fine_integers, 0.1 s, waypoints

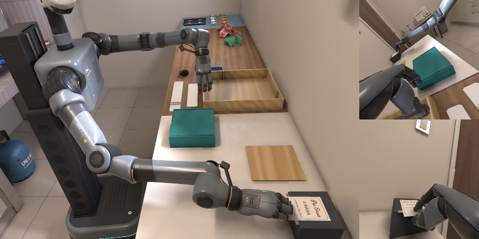R 740 -614 80, 73 12 -67, 60 -59 55, 2, tips 17 31 124, 24 56 126, 6 44 75, -13 40 67. L 589 34 132, -2 -1 -100, -4 100 -1, 55, tips 17 -11 124, 27 -82 125, 6 -83 124, -16 -83 121. Base. Camera 478 -1053 712, 0 82 -57, 100 -5 -8
74040,-61361,7954,23363,12571,11082,240,1698,3099,12434,2425,5607,12639,560,4371,7505,-1309,4009,6679,58850,3368,13222,629,-31198,116,5477,1670,-1127,12372,2679,-8238,12459,560,-8269,12434,-1578,-8258,12108,0,0,0

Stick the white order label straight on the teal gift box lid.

74112,-61388,7830,23381,12575,11072,52,1695,3748,12235,2376,4816,12329,560,4367,7405,-1304,4006,6607,58894,3341,13189,697,-31168,235,5469,1648,-1160,12370,2678,-8276,12426,560,-8232,12446,-1566,-8230,12110,-20,-1,-11
